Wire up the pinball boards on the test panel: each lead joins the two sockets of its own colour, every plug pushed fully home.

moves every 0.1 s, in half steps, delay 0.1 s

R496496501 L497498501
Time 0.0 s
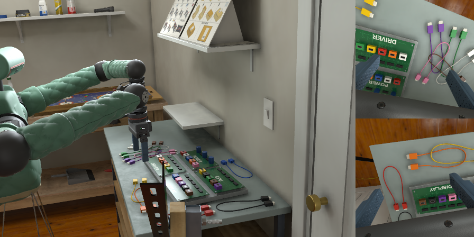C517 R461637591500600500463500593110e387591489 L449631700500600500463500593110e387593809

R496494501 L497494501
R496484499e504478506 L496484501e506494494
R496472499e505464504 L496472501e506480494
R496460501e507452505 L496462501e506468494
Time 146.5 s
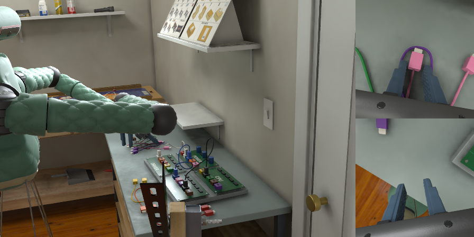C517 R430671712500600500590500457030e479605596 L461690774567572520529500404027e315595797

hold
L501502498500500500473
hold
hold
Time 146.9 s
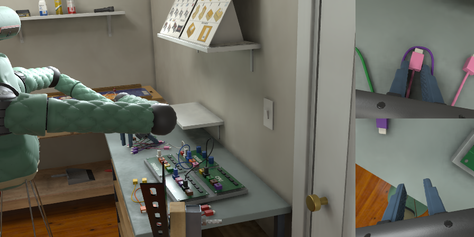C517 R430671712500600500590500457030e479605596 L461690774567571521529501404019e315595797

hold
L498500495
L494498494
L488492491
L481480489
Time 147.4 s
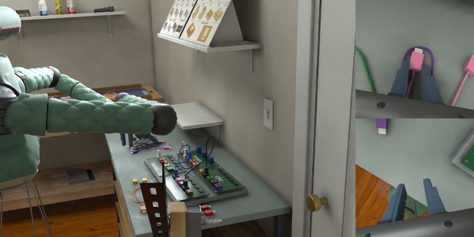C517 R430671712500600500590500457030e479605596 L460690774567571521529501404019e315595797

L478462490
L479444493
L483432494e483480500
L485424495e480472501
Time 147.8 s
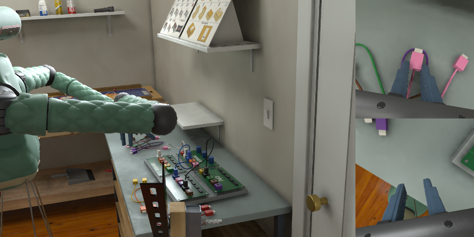C517 R430671712500600500590500457030e479605596 L456681773567572520529500404019e309592797

L485420495
L484416496
L484416496
L482414498
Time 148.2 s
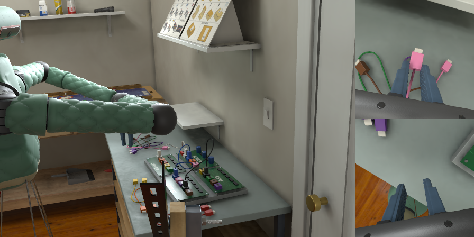C517 R430671712500600500590500457030e479605596 L452661772567572520529500404019e300586796

L482414496
L482414496
L484416496
L484420498
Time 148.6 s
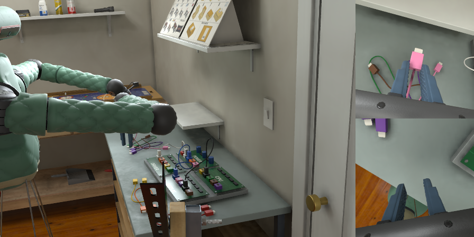C517 R430671712500600500590500457030e479605596 L449645772567572521529500404019e294584796

L487430495
L491450497
L494472498
hold
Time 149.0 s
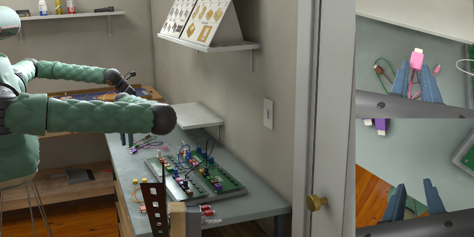C517 R430671712500600500590500457030e479605596 L447633772567572520529500404019e289582795

hold
hold
hold
R499486497501504503500 L487504500497496501500
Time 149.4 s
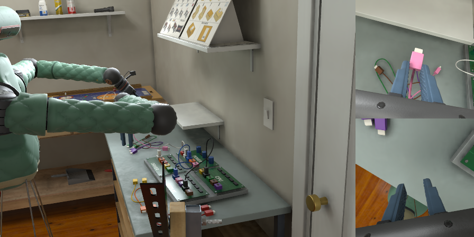C517 R430671712500600500590500457030e479605596 L447633772567572520529500404019e289582795

R501474496503510503500 L475514506494490504500
R501458496504520508500 L457528514492484510500
R501444498505528510500 L439540521489476513500
R501436498506530513500 L432546524489470513500
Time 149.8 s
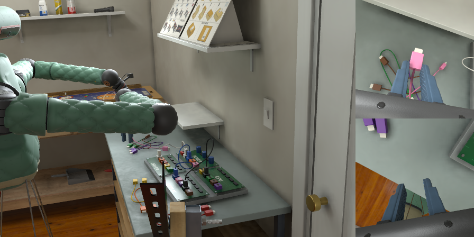C517 R430663712495600503583506445030e480604593 L438639775560577523540496409019e284582794

R501430496505532515500 L427552527488468515500
R503430497505534515500 L427552525490468516500
R503432497505532515500 L434550523493470512500
R503432497505532517500 L439556523494472511500
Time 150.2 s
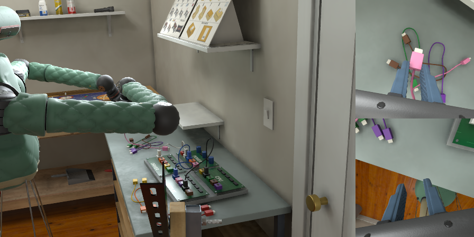C517 R431648712485598510566517427030e482603588 L423651782545584530561495421019e277582792

R505434498502532518500 L442562519494474511500
R515444495500530517500 L445566518497476509500
R527454491500532517504 L446570519497476509500
R541470485500532517500 L452566517497476508500
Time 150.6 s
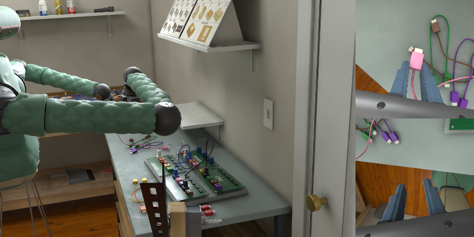C517 R435636711476596516543525413031e484602582 L411666787533588534576497435019e274582791

R553482483500530519505 L455564513500478506500
R560486481500530519500 L464560511501484504500
R557486482500530519500 L478550507499490504500
R557488482497530520500 L489542502
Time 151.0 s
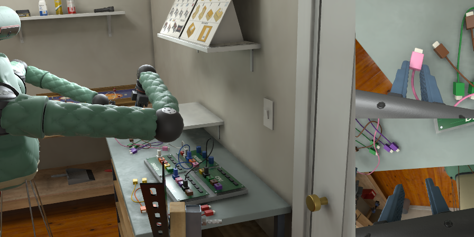C517 R447633708467592522518529406036e485605573 L403680790525590537583500445019e274583791

R560488481497530520505 L494536498
R558486481497530520500 L497524497
R557486482494528521500 L499514497
R557486482494528521500 L499506497
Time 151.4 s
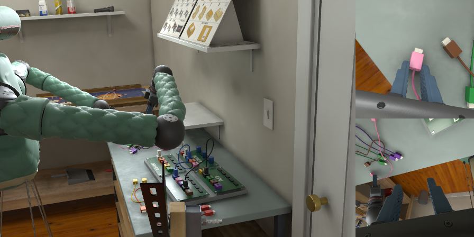C517 R461631704458586528492527404041e486608565 L403687790524590537584500445019e276584792

R560486481494528521504 L499502497500500500511
R560486481494528521500 L499500497
R560486481494528523500 L499496497
R558488481491526524500 L499484497
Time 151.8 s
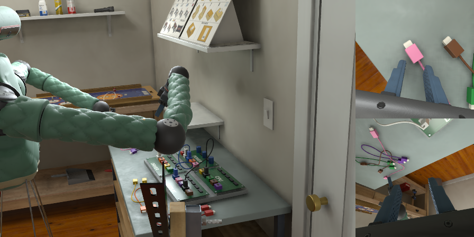C517 R473628701451581533470520407045e486610560 L403688790524590537584500445030e277584792

R558486481491524524504 L499470496
R555486482492524523500 L500452494
R553486483491522520500 L504438489
R539488486492516516500 L511440474492498504500
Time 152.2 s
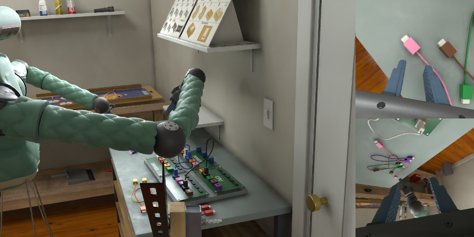C517 R486626698444574538451506413049e486611556 L403680789524590537584500445030e275583791

R525492490496510511500 L521456461485496507500
R513496494 L531474443477496511500
L540488431471496515500
Re498502516 L544494426469496516500e590508522
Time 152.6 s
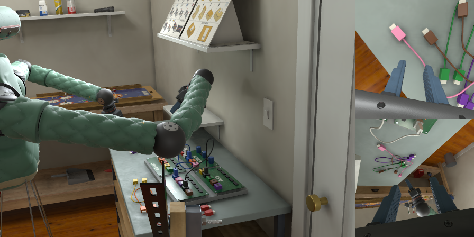C517 R491625696441571539445500417049e487611555 L409673779518595525585498447030e279583792

L545494423468494518500e599504521
L546492414465494519500e606502519
L545492416466494518500e603502514
L540494423468494518500e592508510
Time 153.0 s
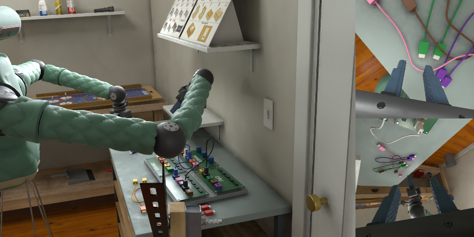C517 R491625696441571539445500416049e487611556 L420672761502600499588498452030e301584797

L542496426468494518500e595510507
L538508431473496516500
L536516436476496513500
L531528443481496510500
